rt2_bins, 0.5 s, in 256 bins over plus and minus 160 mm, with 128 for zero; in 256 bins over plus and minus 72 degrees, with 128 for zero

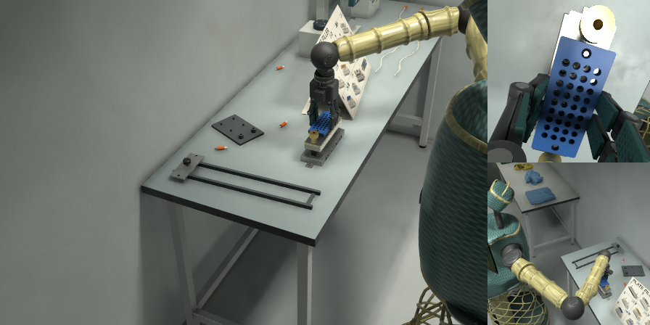R 616 -409 109, -1 0 -100, -100 -1 1, 55. Base. Camera 13 1145 1140, 41 -70 -58, -88 -47 -5

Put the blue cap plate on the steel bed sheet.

0 128 128 119 128 128 128 148 128 128 128
